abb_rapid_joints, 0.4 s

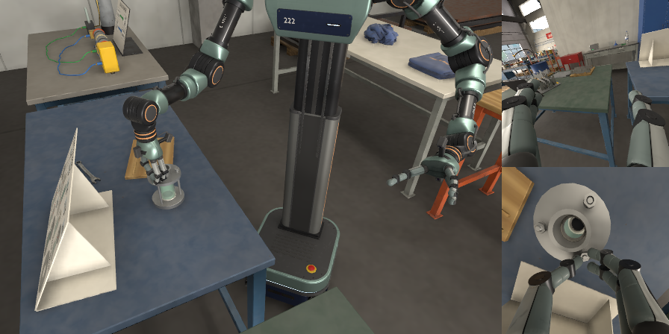R joints 26 15 68 14 -94 -77, 550 -358 127, 0 0 -100, 32 95 0, 6, tips 0 -12 146, 12 11 147, -12 10 146. L joints -31 47 95 4 30 110, 468 381 247, 91 -40 -7, -41 -87 -28, 126, tips 0 75 145, 12 -74 147, -12 -74 147. Torso joints 933. Base. Camera 1235 228 808, -75 -29 -60, -36 93 0
T_ROB_R: MoveAbsJ [26.2,15.0,67.5,13.6,-94.3,-76.9], vmax, fine, tool0;
T_ROB_R: g_MoveTo 5.8;
T_ROB_R: Set_thumb [0.0,-12.5,146.1];
T_ROB_R: Set_index [11.5,11.2,147.1];
T_ROB_R: Set_middle [-11.5,9.7,146.2];
T_ROB_L: MoveAbsJ [-31.4,47.3,95.1,3.8,30.3,109.7], vmax, fine, tool0;
T_ROB_L: g_MoveTo 126.1;
T_ROB_L: Set_thumb [0.0,75.2,145.4];
T_ROB_L: Set_index [11.5,-74.1,146.5];
T_ROB_L: Set_middle [-11.5,-74.1,146.5];
Set_torso [932.8];
Set_base [0.0,0.0,0.0];

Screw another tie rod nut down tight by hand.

T_ROB_R: MoveAbsJ [25.7,15.4,69.0,14.0,-94.9,-42.4], vmax, fine, tool0;
T_ROB_R: g_MoveTo 0.0;
T_ROB_R: Set_thumb [0.0,-0.8,141.5];
T_ROB_R: Set_index [11.5,1.9,143.3];
T_ROB_R: Set_middle [-11.5,10.0,146.3];
T_ROB_L: MoveAbsJ [-31.3,47.3,95.0,3.6,30.3,109.9], vmax, fine, tool0;
